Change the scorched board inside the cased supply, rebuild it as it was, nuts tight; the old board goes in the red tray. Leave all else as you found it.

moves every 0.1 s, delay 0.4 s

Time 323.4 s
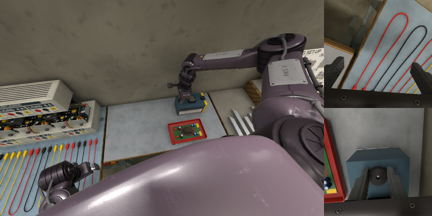C558 R531661363496600500485500599029e583552324 L411658255482598504417487445110e450609167

R500499499500554500500
R500499499500553500500e497506501
R500499499500553500500
R500499498500553500500
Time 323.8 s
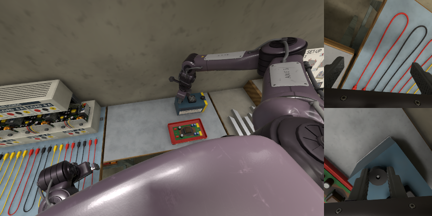C558 R531661363497600502553500585029e585554323 L411657255482598503417487445110e449609167

R500499498500554500500
R500499498500553500500
R500499498500553500500e495505502
R500499498500553500500
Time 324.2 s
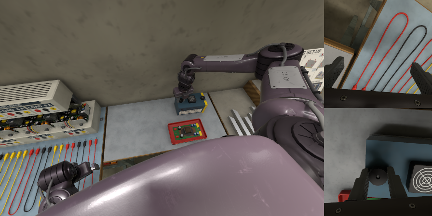C558 R531661363499600504598500521029e586558323 L411658255482598504417487445110e449609167

R499499498500553500500
R499499498500553500500
R499499498500553500500
R499499498500553500500e496505501
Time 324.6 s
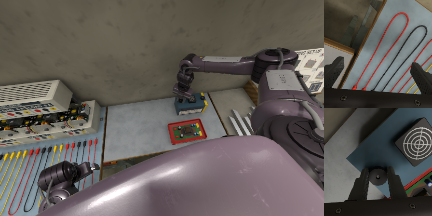C558 R531661363503600503583500444029e585561322 L411658255482598504417487445110e449609167

R499499498500553500500
R499499498500553500500
R499499498500553500500
R499499498500553500500
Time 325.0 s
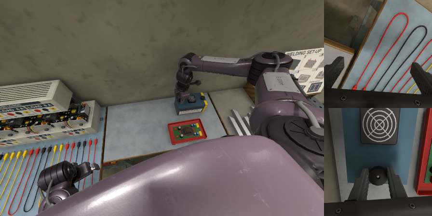C558 R531661363504600501517500401029e584564322 L411657255482598504417487445110e449609167

R498499498500554501500e500505499
R498499498500554500500
R498499499500553500500
R498498499500553501500
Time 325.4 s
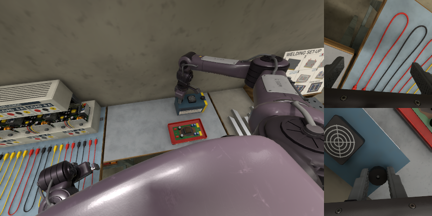C558 R532661362503600497441500419029e583567322 L411657255482598504417487445110e449609167

R499498499500549500500
R499498499500531500500
hold
hold
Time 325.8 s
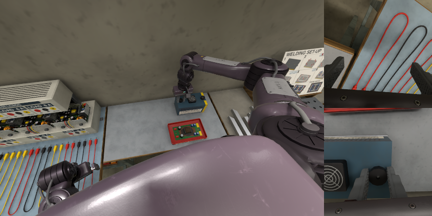C558 R531661362500600496401500487029e584569321 L411657255482598504417487445110e449609167

hold
R499498499500500500511
hold
hold
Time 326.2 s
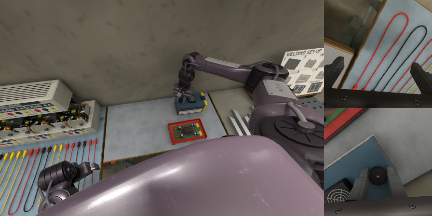C558 R531661362498600496406500534029e585571320 L411657255482598504417487445110e449609167

hold
R500500498500500500500
hold
R501500498500488500500
R501499498501467500500e497494504
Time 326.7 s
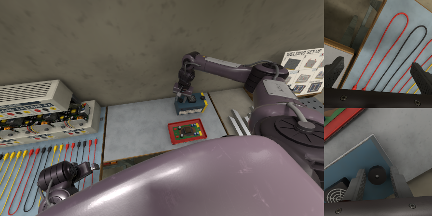C558 R531661363498600496406500534040e585571320 L411657255482598504417487445110e449609167

R500499499501452500500
R500499499500447500500
R500499499500447500500
R501499499500447500500
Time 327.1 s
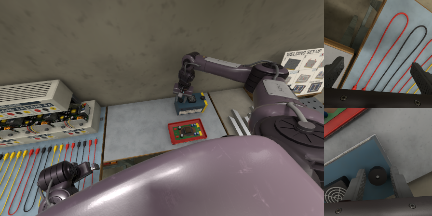C558 R531661362499600496402500521040e585571320 L411657255482598504417487445110e449609167

R501499499500447500500e496492504
R500499499500447500500
R499499499501447500500
R500499499501447500500
